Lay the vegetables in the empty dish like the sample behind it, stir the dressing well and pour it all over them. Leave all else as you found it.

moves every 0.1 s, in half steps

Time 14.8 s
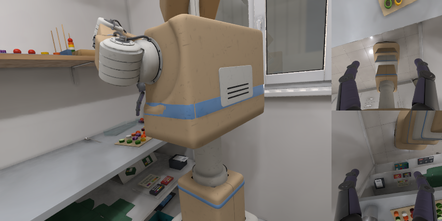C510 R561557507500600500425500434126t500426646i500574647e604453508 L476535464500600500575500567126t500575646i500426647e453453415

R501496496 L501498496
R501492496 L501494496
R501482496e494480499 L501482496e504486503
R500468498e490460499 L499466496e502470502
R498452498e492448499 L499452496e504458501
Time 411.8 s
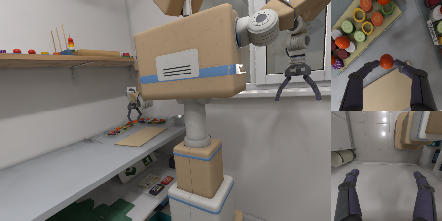C510 R643536443500600500418500558126t500426646i500574647e652429404 L427574589494599510587500550031t500524646i500476646e461529525

L422496543503492502500
L424502543503494502500
L428508540503494502500
L436512536503496502500
L448512530503498502500e455448527
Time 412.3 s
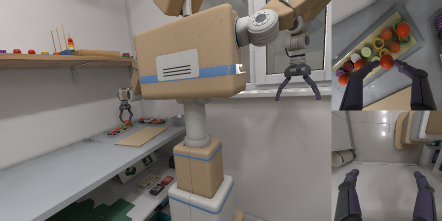C510 R643536443500600500418500558126t500426646i500574647e652429404 L408575601492599511584500555031t500524646i500476646e445517535

L459508520503498502500e464454521
L476502510
hold
hold
L499498497502500501500
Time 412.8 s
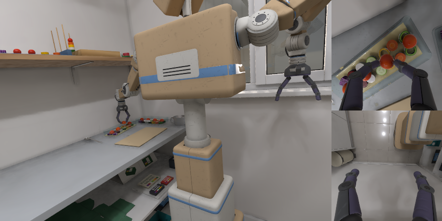C510 R643536443500600500418500558126t500426646i500574647e652429404 L402577604491599512583500556031t500524646i500476646e440510538

L499498497
hold
hold
L502502497497500498500
L502508497493500495500
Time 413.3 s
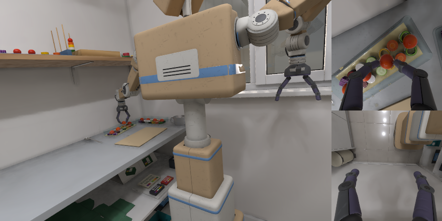C510 R643536443500600500418500558126t500426646i500574647e652429404 L402578604492599512583500556031t500524646i500476646e440509539

L502516497492500494500
L502522497492500494500
L500520493e498456535
L500514490498498499500e509480518
L503508492e512500508
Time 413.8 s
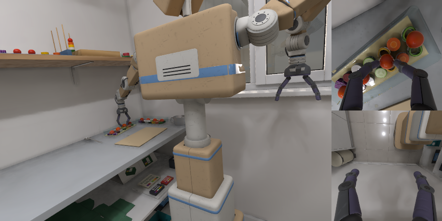C510 R643536443500600500418500558126t500426646i500574647e652429404 L402583603496600506583500556031t500524646i500476646e439499546

Le508504503
L501496496
L501496496
hold
hold
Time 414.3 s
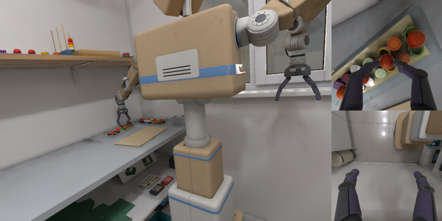C510 R643536443500600500418500558126t500426646i500574647e652429404 L403584603495600506583500556031t500524646i500476646e440500546

hold
hold
L501496498502500501500t500498500i500502500
Lt500501500i500501500
L501498498t500502500i500498500
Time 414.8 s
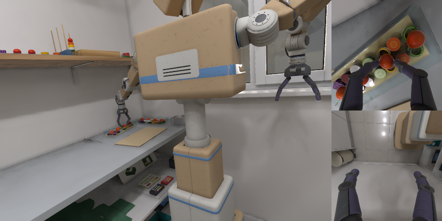C510 R643536443500600500418500558126t500426646i500574647e652429404 L403584603495600507583500556032t500525646i500476647e440501546

L501496498502500501500t500504500i500496500
L503492499503502502500t500504500i500496500
L502488497505502503500
L502474494508500506500
L502462490510498507500
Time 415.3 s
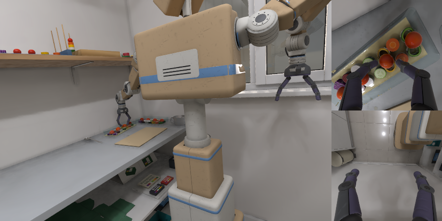C510 R643536443500600500418500558126t500426646i500574647e652429404 L403582604492599510583500556041t500529646i500472647e443509541

L514448476513494509500
L526440462515488510500
L538438446514484512500
L542440439512480511500
L546440437510478510500
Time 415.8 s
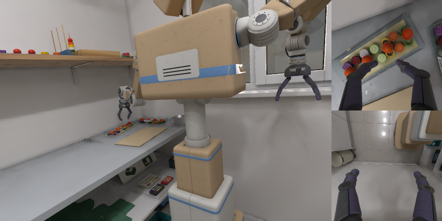C510 R643536443500600500418500558126t500426646i500574647e652429404 L409567594481596521576501564041t500529646i500472647e452527524

L547442440510480510500
L539452451510484507500
L527466465507488505500
L514480480503492502500e495504482
L504490491e500500493
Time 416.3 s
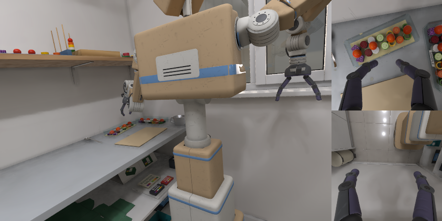C510 R643536443500600500418500558126t500426646i500574647e652429404 L417557583472593525567500574041t500529646i500472647e451532510

Le502500501
hold
L499498497
hold
hold
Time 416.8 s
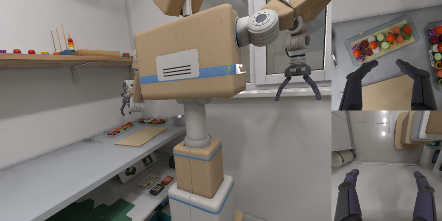C510 R643536443500600500418500558126t500426646i500574647e652429404 L417557583472593525567500574041t500529646i500472647e451532510

hold
hold
hold
hold
hold
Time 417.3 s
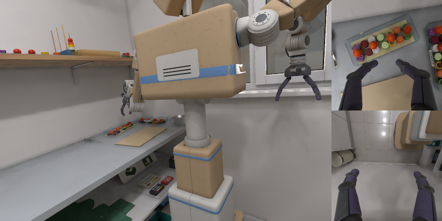C510 R643536443500600500418500558126t500426646i500574647e652429404 L417557583472593525567500574041t500529646i500472647e451532510

hold
hold
hold
hold
hold
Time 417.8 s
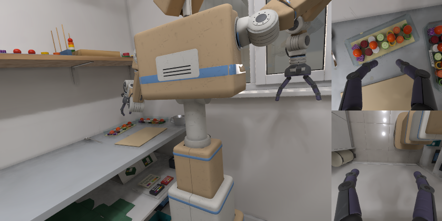C510 R643536443500600500418500558126t500426646i500574647e652429404 L417557583472593525567500574041t500529646i500472647e451532510

hold
hold
hold
hold
hold
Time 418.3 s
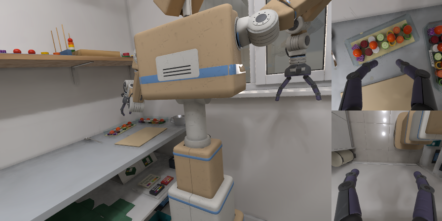C510 R643536443500600500418500558126t500426646i500574647e652429404 L417557583472593525567500574041t500529646i500472647e451532510

done
